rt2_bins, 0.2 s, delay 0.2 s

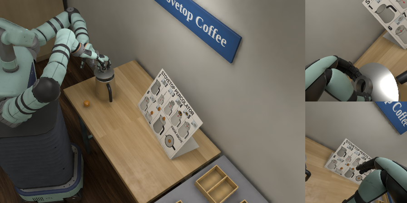R 405 -10 437, 0 0 -100, 100 0 0, 81, tips 13 -10 103, 18 89 104, 3 90 105. L 455 196 221, 1 1 -100, -89 -46 -1, 32, tips 14 -10 104, 20 -55 105, 6 -54 107. Base. Camera 491 -1012 1390, 14 62 -77, 99 -13 7

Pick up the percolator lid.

0 128 128 128 128 128 128 0 128 128 128 128 128 128 128 128 128 129 128 119 129 129 128 203 128 128 128 128 128 128 128 128 128 128 128 128
